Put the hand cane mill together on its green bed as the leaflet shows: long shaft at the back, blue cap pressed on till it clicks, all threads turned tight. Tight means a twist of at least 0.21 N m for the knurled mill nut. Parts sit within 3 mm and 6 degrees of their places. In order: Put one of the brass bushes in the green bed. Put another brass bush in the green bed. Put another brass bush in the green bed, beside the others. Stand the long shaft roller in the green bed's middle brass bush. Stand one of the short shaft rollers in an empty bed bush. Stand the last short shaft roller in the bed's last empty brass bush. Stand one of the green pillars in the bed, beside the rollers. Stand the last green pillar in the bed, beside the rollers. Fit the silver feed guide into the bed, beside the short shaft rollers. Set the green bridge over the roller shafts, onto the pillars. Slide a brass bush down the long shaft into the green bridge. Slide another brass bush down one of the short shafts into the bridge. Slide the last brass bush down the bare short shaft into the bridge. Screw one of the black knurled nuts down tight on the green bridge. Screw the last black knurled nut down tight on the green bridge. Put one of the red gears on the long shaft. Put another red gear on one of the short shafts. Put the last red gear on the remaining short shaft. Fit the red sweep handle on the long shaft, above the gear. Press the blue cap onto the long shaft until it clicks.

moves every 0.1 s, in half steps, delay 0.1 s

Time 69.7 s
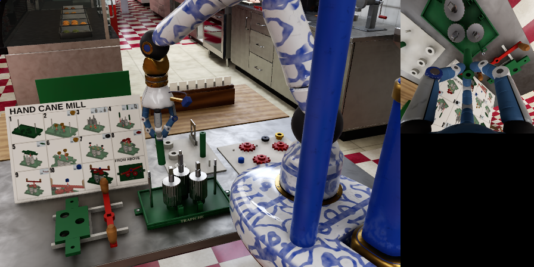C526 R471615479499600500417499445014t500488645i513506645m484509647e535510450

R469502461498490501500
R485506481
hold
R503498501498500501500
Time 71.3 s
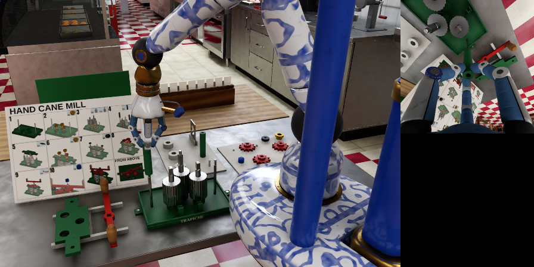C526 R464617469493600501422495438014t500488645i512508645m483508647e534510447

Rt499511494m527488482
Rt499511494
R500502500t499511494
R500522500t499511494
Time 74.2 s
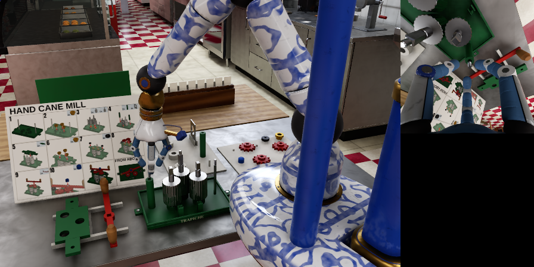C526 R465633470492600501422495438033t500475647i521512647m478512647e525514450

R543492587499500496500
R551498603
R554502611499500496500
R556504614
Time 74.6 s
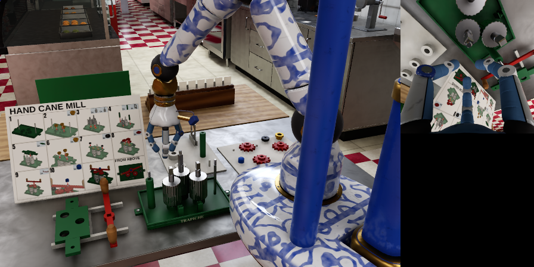C526 R473631487494600501422496438034t500475647i522512647m478512647e529514456

R556504614501500497500
R555502613501500497500
R555502613499500496500
R555502613e502524549
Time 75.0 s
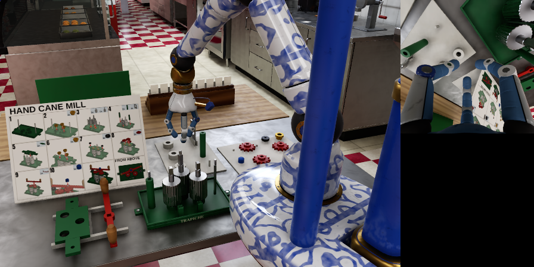C526 R485632512496600500422497437034t500475647i522512647m478512647e532517468

R554504611502500496500e501528550
R551512603502500496500
R545522588
R531534559502500499500
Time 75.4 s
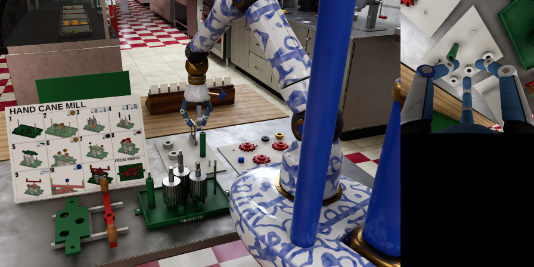C526 R498634539499600499422499437034t500475647i522512647m478512647e533523481

R513538530
R504524509502500499500
R501508502
R500500500
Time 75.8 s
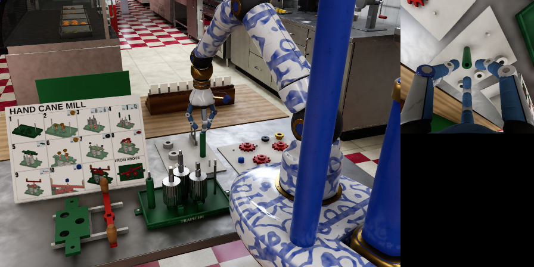C526 R501640545500600499422499437034t500475647i522512647m478512647e532529488

hold
hold
hold
R500514500
R500530500t500503500i498499500m503499500
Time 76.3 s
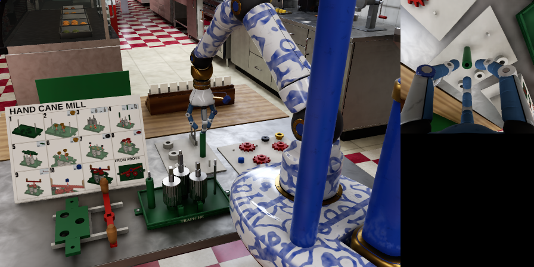C526 R501640545500600500422500437034t500475647i522512647m478512647e532529488

R500536500t500509500i493496500m508496500
R500530500t500513500i490494500m511494500
R500518500t500511500i489494500m510494500
Rt500503498i495497498m505497497
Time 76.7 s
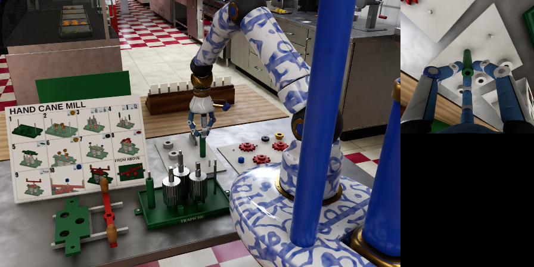C526 R501647545500600500422500437020t500483647i516509647m484509647e531532490

Rt500508494i488493492m512493492
Rt500515490i481489486m519489486
Rt500516491i481489487m520489487
Rm519489488
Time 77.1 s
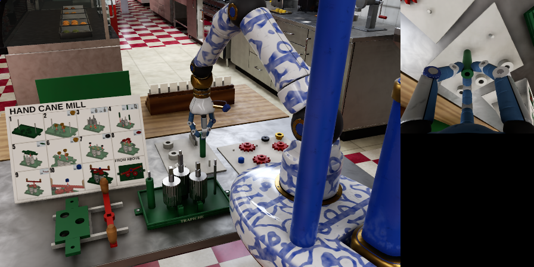C526 R501648545500600500422500437015t500485646i514508646m487508646e531533491

R500494500i482489488
R500478500m518489488
R502460499
R503452491
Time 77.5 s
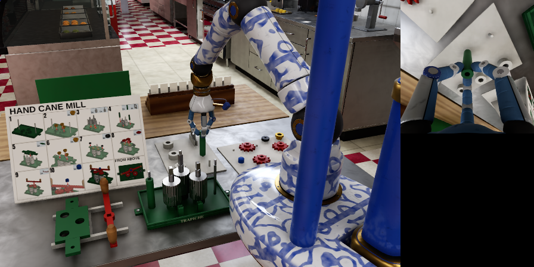C526 R501646546500600500422500437015t500485646i514508646m487508646e531532490

R503452479
R508452451
R512452422500502500500
R514452403
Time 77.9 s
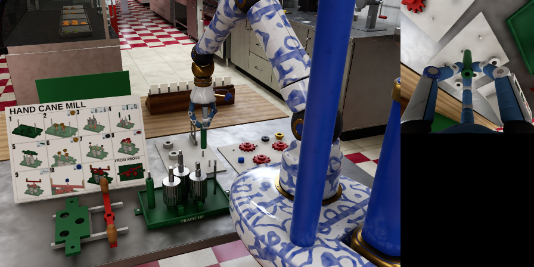C526 R502634538500600500422500437015t500485646i514508646m487508646e534524483

R514452396497502499500
R516450392497502499500
R515450391
R515452391497502499500i483488488
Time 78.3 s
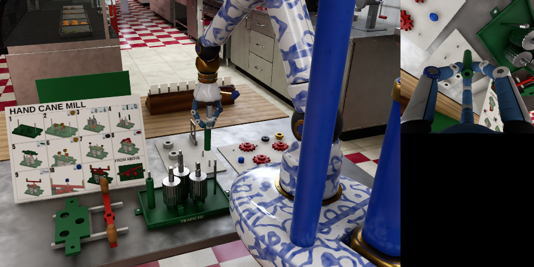C526 R506624515499600501421500439015t500485646i514508646m487508646e543511466

R514454393
R516456402497502499500
R513464413
R509484436
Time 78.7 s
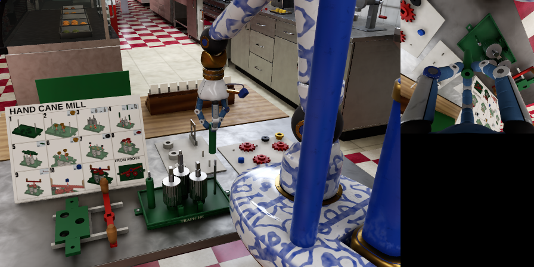C526 R509614492499600501420500440015t500485646i514508646m487508646e556504448

R505500461
R500504483
Rm517488488
R500498500499502498500
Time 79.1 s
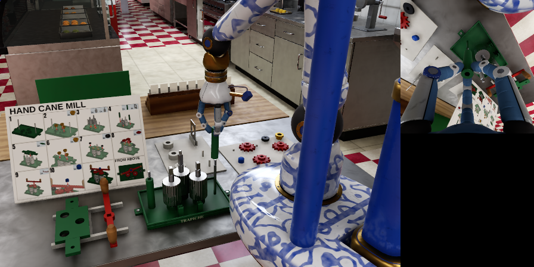C526 R510614485499600500420500440015t500485646i514508646m487508646e561503442

hold
hold
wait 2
R500502500
R499506498502500499500
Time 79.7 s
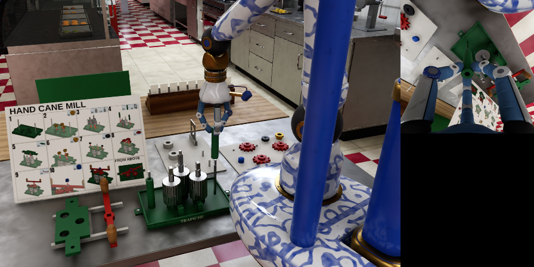C526 R510614485500600500420500441015t500485646i514508646m487507646e560503442

R499508498503500498500
R500510500
R500510500
R500508500
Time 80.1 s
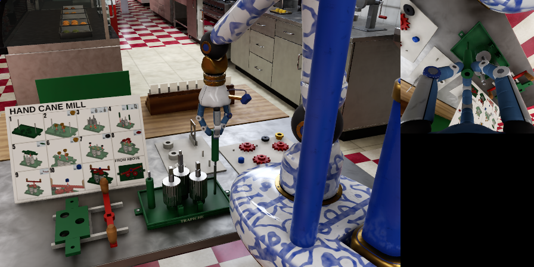C526 R510616485501600501420502441015t500485646i514508646m487507646e559503443

R500508500
hold
hold
hold
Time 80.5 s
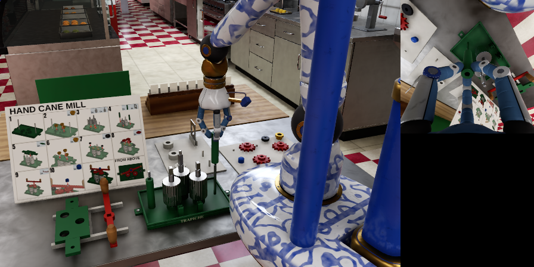C526 R510618485501600501420502441015t500485646i514508646m487507646e558504444

R500524500
R500552500
R500566500
R500570500502500499500i483488488m516488489
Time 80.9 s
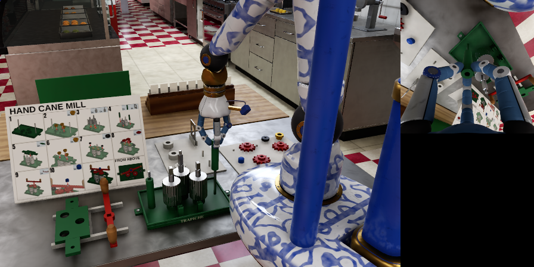C526 R510626485501600501420502440015t500485646i514508645m487507646e554504447

R502572499
R502570499e444522538
R502562499e449522532
R502548499t500512494i487491492m513491492e462520526
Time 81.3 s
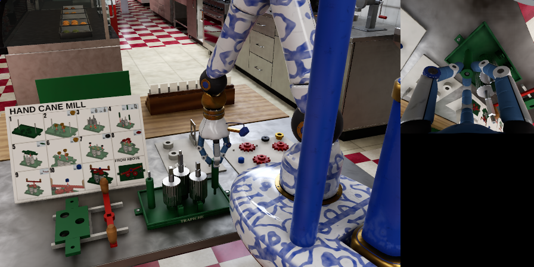C526 R510642485502600501420502441015t500484646i514507645m487507646e542508456

R500526500t500504498i495497498m504497498
Rt500499500i501500500m499500500
Rt500499500i501501500m499501500
Rt500499500i501501500m499501500
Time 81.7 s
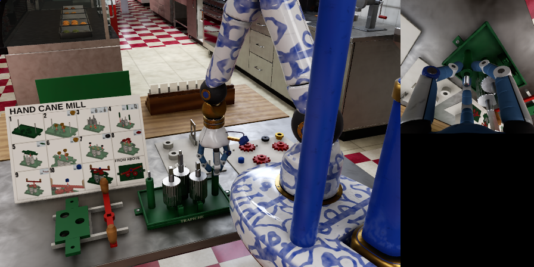C526 R510647485502600502420502441018t500483646i516508646m485508646e537511460

Rt500498500i502501500m498501500
Rt500495500i504502500m495503500
Rt500495500i505503500
Ri503502500
Rm498502500
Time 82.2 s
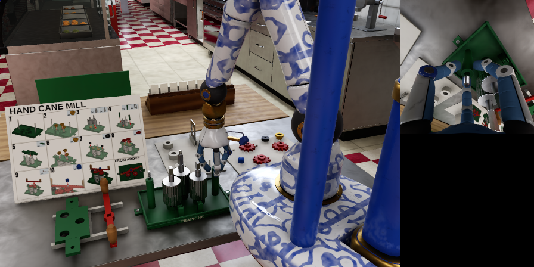C526 R510647485502600502420502441027t500478646i519510646m481510646e537511460

Rt500499500
hold
hold
R500476500i500501500
R500454500
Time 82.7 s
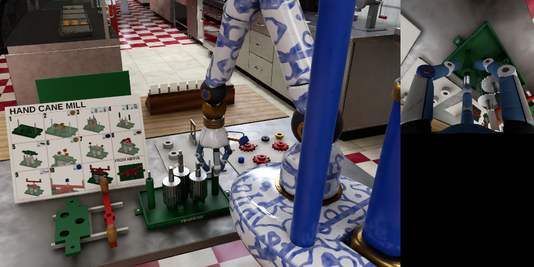C526 R510647485502600502420502441031t500476646i521511646m479512646e537511460

R502446499
R499450503t500502500i499499500m501499500
R495460513500496500500t500503499i497498499m503498499
R486472529499492498500t500511496i487493495m513493495
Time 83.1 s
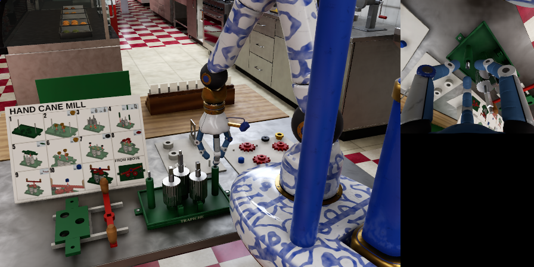C526 R510635485501600502420502440030t500477646i520512646m480512646e546507454

R472486562497484499500t500501500i499500500m501500500
R459500593498476501500t500506498i492496497m508496497
R457508611500472500500t500495502i506503503m494503503
R459512620500472500500
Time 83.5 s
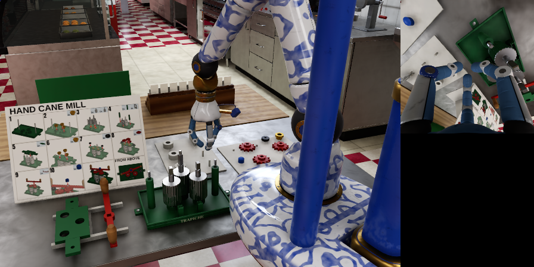C526 R503633501501600501429501429015t500483644i513508644m487508644e543509460

R464512624501472502500t500495502i506503503
R469512625501470502500
R475512626501470502500
R480512630501470502500e480564574
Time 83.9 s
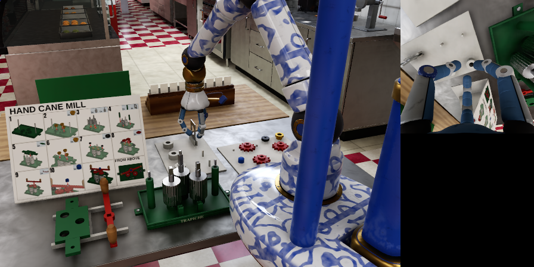C526 R495635528501600500447500415027t500478646i519511647m481511646e535520477

R484512629503470501500e485570573
R489514629503470501500e491578576
R496514626501472502500e496586575
R501516618502474503500e497592567
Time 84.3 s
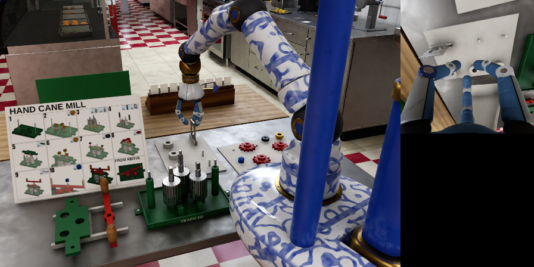C526 R492637553501600499465500406027t500478646i519511647m481511647e532536495

R503520590504480502500e498580550
R502524557503486501500
R501516526
R498506508
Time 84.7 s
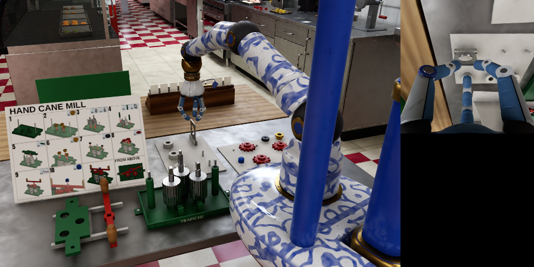C526 R492642574501600499480499402028t500478646i519511647m481511647e531554507

hold
hold
hold
hold
R502514499
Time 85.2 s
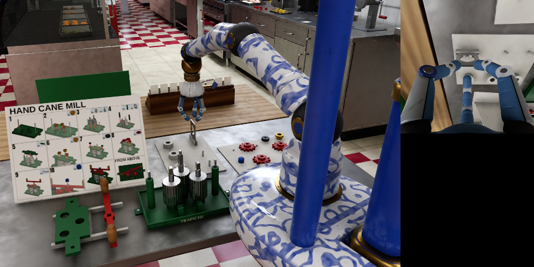C526 R492642574500600500480500402028t500478646i519511647m481511647e531555507

R503528501t500502500i497499500m502499500
R501530502t500505500i495497500m504498500
R500526500
R502514499t500505500i495497500m504497500
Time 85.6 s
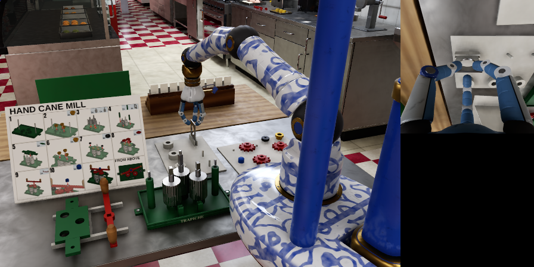C526 R492647574500600500480500402023t500480646i517510647m483510647e531557508

Rt500505500i495497500m504497500
R500500500t500505500i495497500m504497500
Rt500505500i495497500m505498500
Rt500505500i495497500m505498500
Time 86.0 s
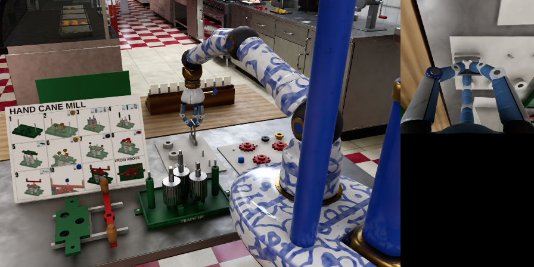C526 R492649574500600500480500402009t500488647i510506647m488507647e531558508

Rt500505500i495497500m505497500
Rt500505500i499500499m500500499
Ri497499499m503499499
Rt500510494i486492491m515492491
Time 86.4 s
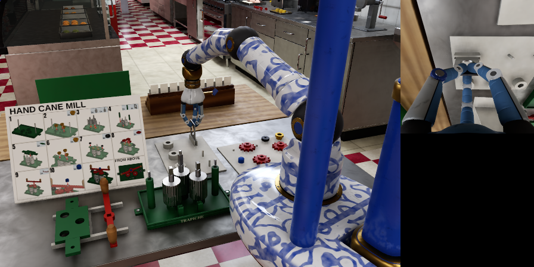C526 R492649574500600500480500402004t500492647i508504647m489507648e531558508

Rt500518488i475486482m526485482
R500496500t500523483i469482473m533481473
R500476500i470483473
R502454499t500523484
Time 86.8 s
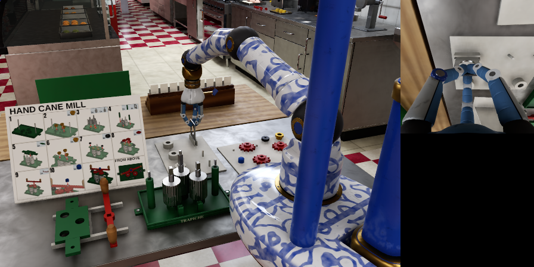C526 R492649574500600500480500402000t500494646i505503646m491506647e531558508

R504440492500506500500
R510436479500514500500
R519440446500524500500
R528448413498536501500
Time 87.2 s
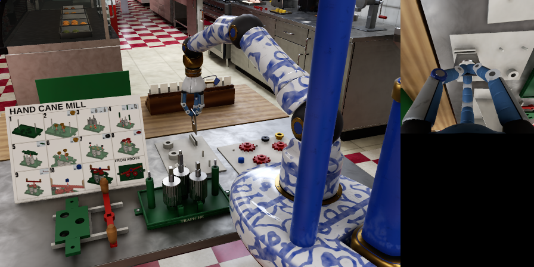C526 R494636571500600501473501404000t500494646i505502646m491506647e533549505

R532458391498542501500
R531464379497546499500
R526466375497546499500
R521466374497546499500
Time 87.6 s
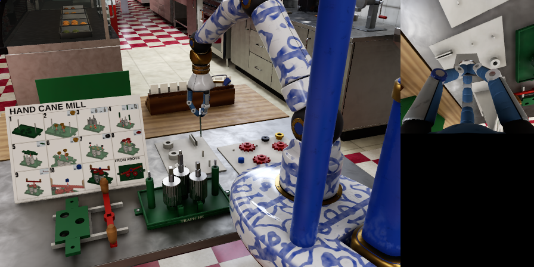C526 R501627546499600501443500418000t500494646i505502646m491506647e538526488

R515468373497546499500
R510468372497546499500
R502468372497546499500
R496466374497548499500
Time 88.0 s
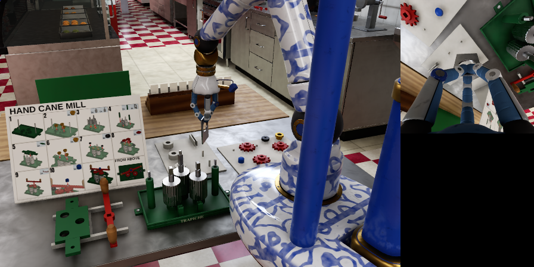C526 R504621522499600501421500439000t500494646i505502646m491506647e544512467

R489466374497548499500
R484468373497546499500
R478468375497546499500
R471472377497546499500
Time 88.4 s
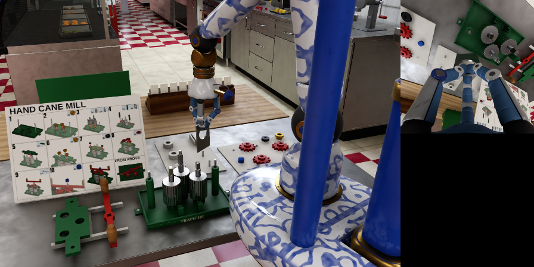C526 R501613491499600502403499475000t500494646i505502646m491506647e553505449

R466484383497544499500
R466502393497540499500
R470530414497538499500
R478556440497532499500
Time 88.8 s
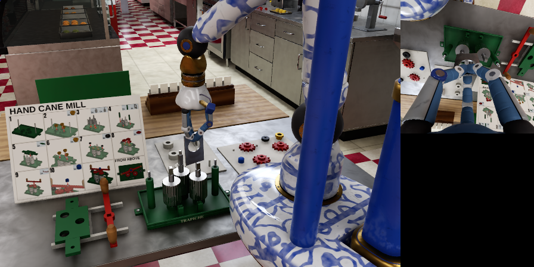C526 R496611469500600502400499503000t500494646i505502646m491506647e559503440

R485570467498518501500
R493574486498506501500
R498566497
R499556498
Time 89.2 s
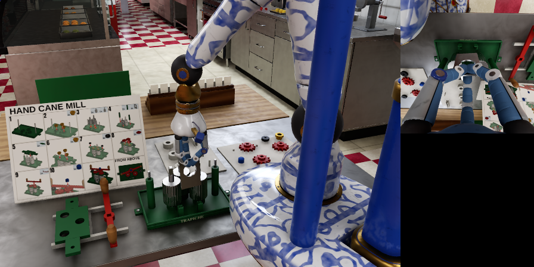C526 R493627460500600502402500519000t500494646i505502646m491506647e549505444

R500550500
R500544500
R500526500
hold
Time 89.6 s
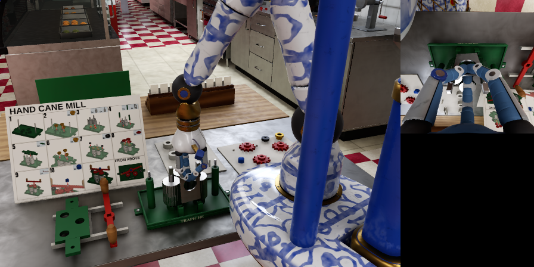C526 R492637460500600501402500519000t500494646i505502646m491506647e539508449

hold
R500498500501502502500
R500502500502506503500
R502504499503510505500
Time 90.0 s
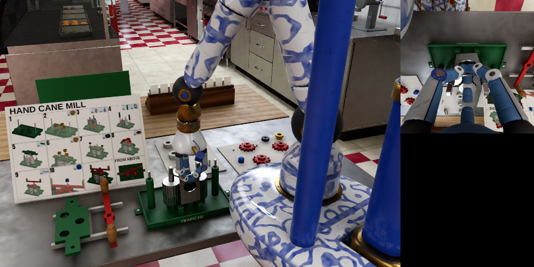C526 R492638460499600502402499520000t500494646i505502646m491506647e539508449

R500506500503508505500
R500508500
R500508500
R500508500
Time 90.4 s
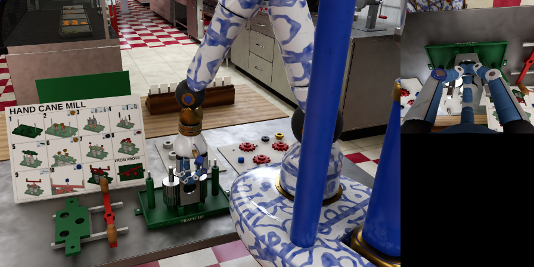C526 R492640460497600504403496525000t500494646i505502646m491506647e538508449

R500508500
R500510500
R500510500
R500508500
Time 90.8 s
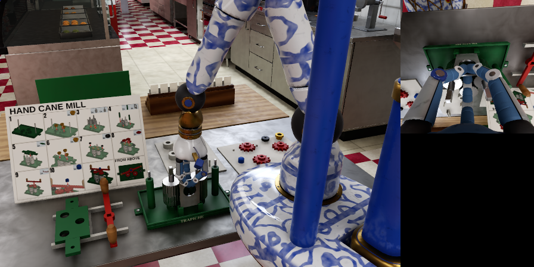C526 R492642460497600504403496524000t500494646i505502646m491506647e536509449

R500508500
R503508501
R503508501
R500508500
